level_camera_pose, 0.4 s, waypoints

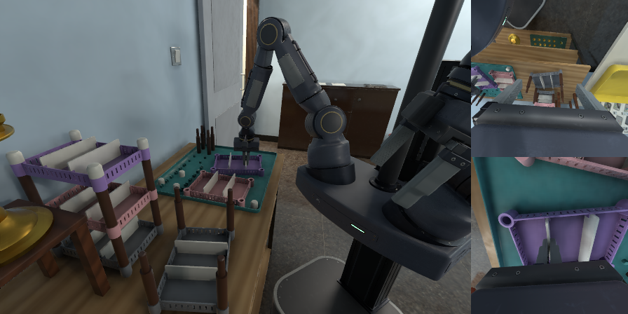R 51 470 919, 1 99 14, -100 0 4, 3. L 237 169 291, -39 91 12, -29 0 -96, 110. Base. Camera 1273, 0 43 90, 100 0 0
R513618480501599514400500504003 L559542323461591512471500404110 B500500500

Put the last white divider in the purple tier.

R513618480501599514400500505017 L559542323461591512472500404110
